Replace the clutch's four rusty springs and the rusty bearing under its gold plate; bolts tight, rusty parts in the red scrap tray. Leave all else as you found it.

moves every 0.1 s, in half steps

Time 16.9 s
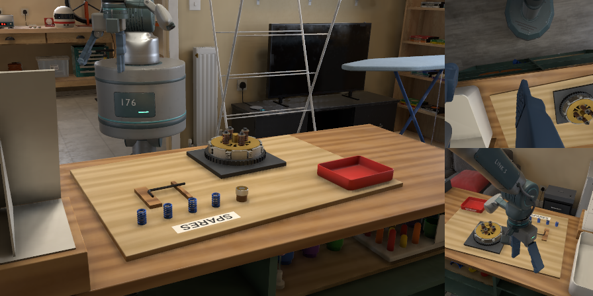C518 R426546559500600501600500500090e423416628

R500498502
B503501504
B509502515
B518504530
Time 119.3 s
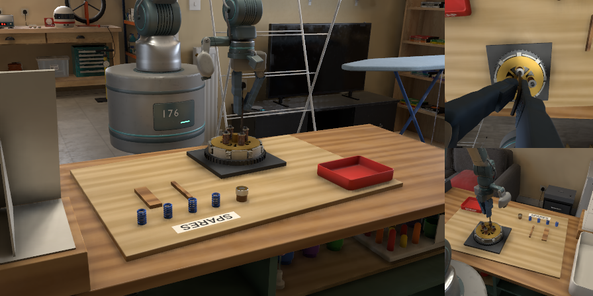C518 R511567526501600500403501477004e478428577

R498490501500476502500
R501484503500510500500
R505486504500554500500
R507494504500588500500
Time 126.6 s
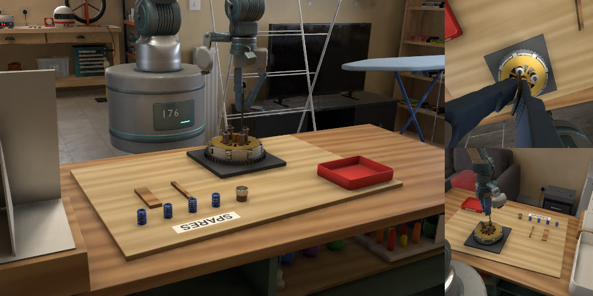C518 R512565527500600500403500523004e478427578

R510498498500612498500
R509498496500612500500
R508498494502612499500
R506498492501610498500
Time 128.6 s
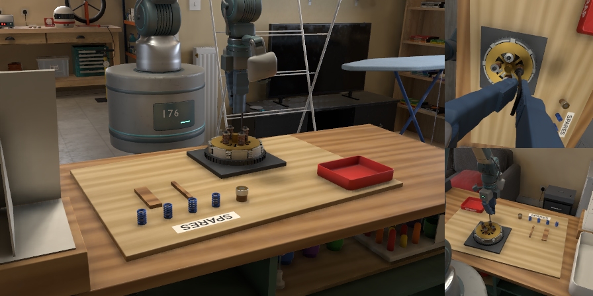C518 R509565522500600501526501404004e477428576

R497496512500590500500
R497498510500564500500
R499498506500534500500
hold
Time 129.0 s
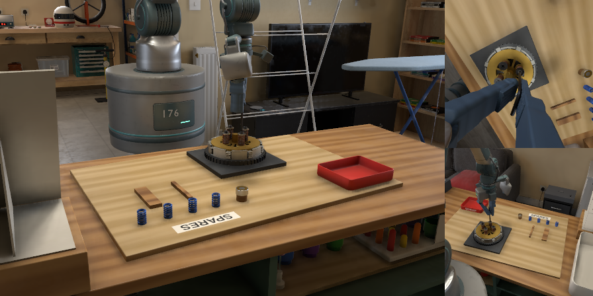C518 R509565524500600500476500403004e476427577

R500498500500502500500
hold
hold
R499498502
R499502502
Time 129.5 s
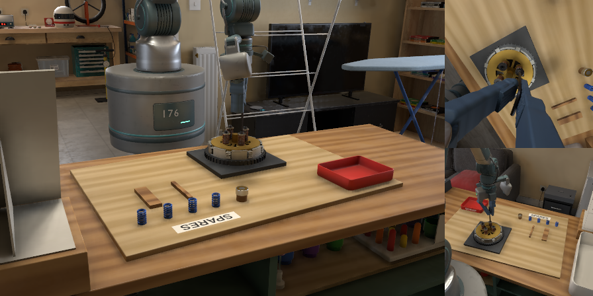C518 R509565524500600500476500403004e477428576

R500506502
R500510502
hold
hold
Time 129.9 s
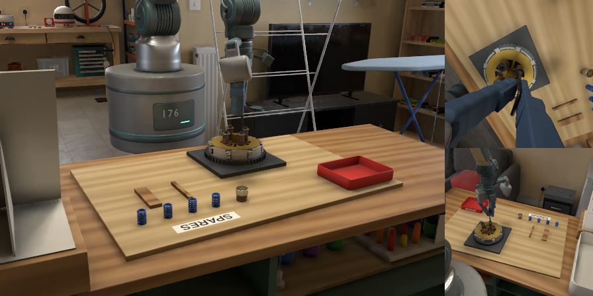C518 R509567524500600500476500403004e477428576

hold
R500500498500472500500
R499500494500442500500
R501500492500418500500
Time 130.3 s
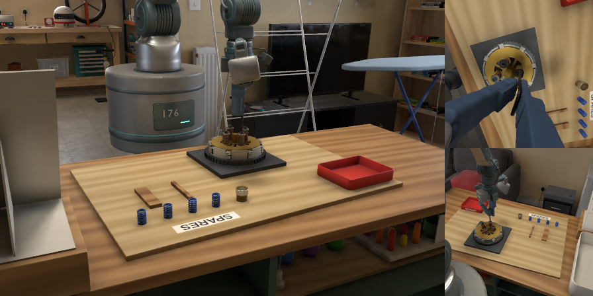C518 R509567523500600501504501400004e477429575

R504500492500402500500
R505498493500394500500
R506498494498392499500
R507498495498392499500
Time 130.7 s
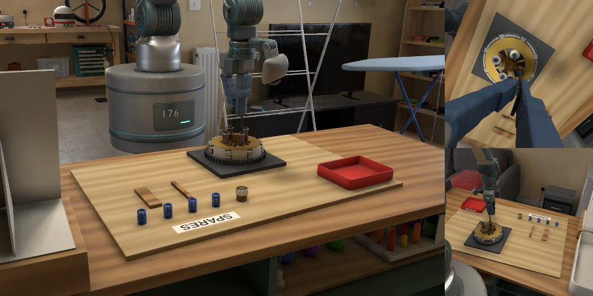C518 R510567521499600500574501433004e478430574

R510498495500394500500
R510498497500392500500
R511498499500392500500
R511498504500392500500
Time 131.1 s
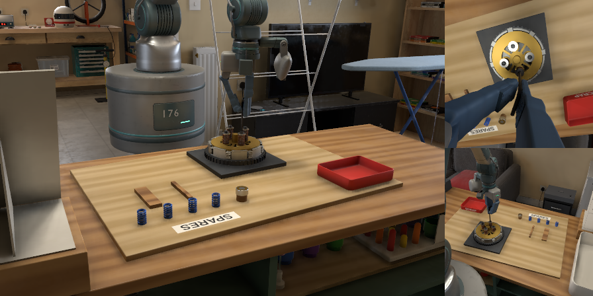C518 R513567521499600500600501508004e479430574

R510498504500392500500
R509498508500392498500
R508498507501392498500
R506498509500392500500
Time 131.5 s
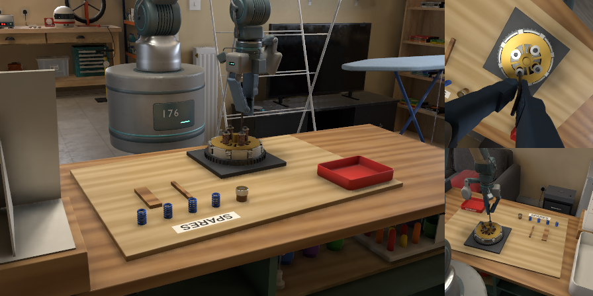C518 R514567522499600500562500578004e480430575

R505498511500392500500
R503498512499392498500
R501498513499394498500
R498498512500394500500
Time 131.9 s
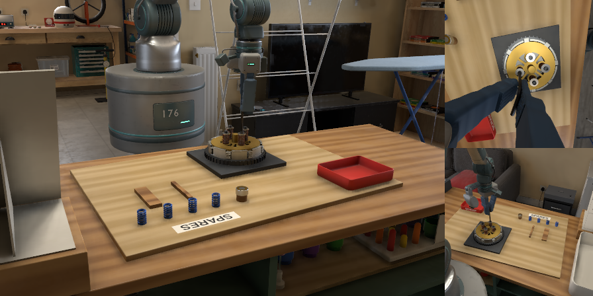C518 R515567524500600500486500599004e480429576

R496498512500394500500
R493498511500394500500
R491498509500392500500
R490498507500392500500
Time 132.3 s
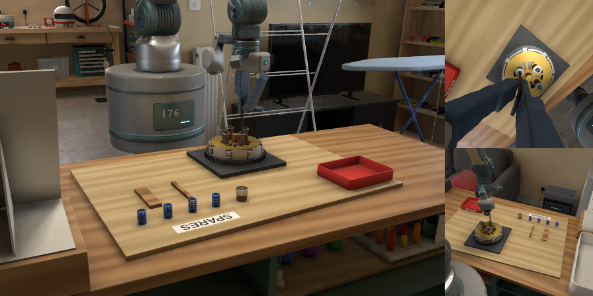C518 R513567526500600500419500558004e479428577

R490498506500392500500
R490498503500392500500
R490498501500396500500
R492498499500414500500
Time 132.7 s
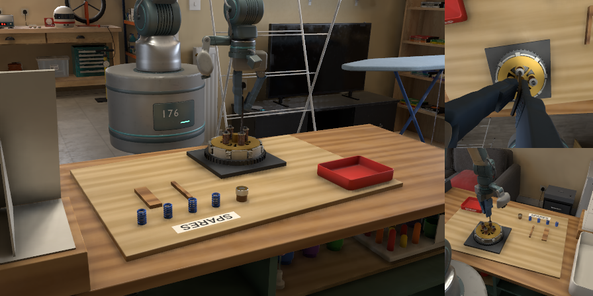C518 R511567526500600501401500484004e478428577

R494496499498440500500
R498490501498476500500
R501484503498510499500
R505486504501554498500
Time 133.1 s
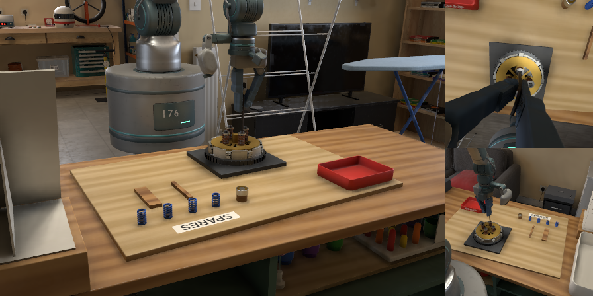C518 R511565526500600500403500476004e477427578

R507494504501588498500
R510498502500604500500
R510498500500608500500
R510498498500612500500
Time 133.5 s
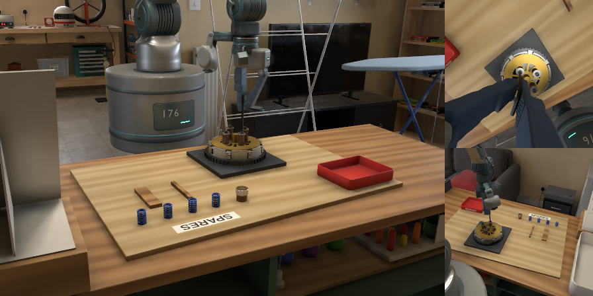C518 R513565526500600500414500552004e478427578

R509498496502612499500
R508498494502612499500
R505498491498612499500
R503496490498610499500
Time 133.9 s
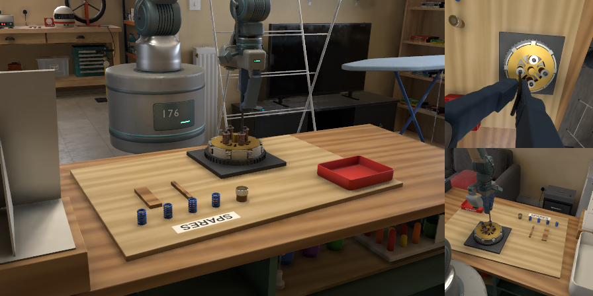C518 R515565524500600499482501598004e479428577

R500496492501610498500
R497498490500610498500
R495498491500610500500
R495498491500610500500
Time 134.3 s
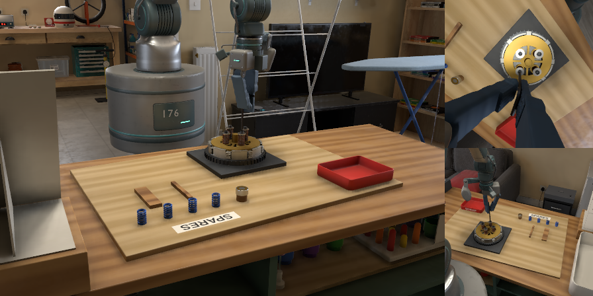C518 R515565522500600500561500579004e479429576

R493498492499612498500
R489498494499612499500
R486498495500612500500
R486498498500612500500
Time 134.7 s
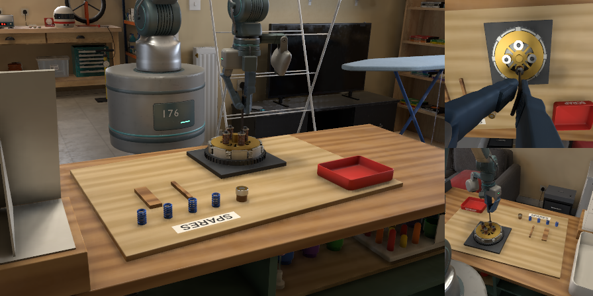C518 R513565520499600500600501507004e479429575

R487498502500612500500
R488496504500610498500
R489496505500610498500
R488498508500610500500
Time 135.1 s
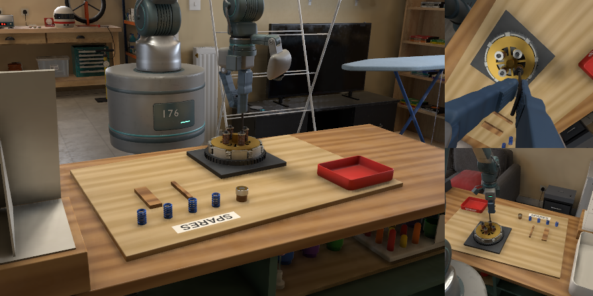C518 R510565521500600501572500430004e477429575

R490498510500610500500
R493498512500612500500
R493496512500610500500
R497496510500590500500
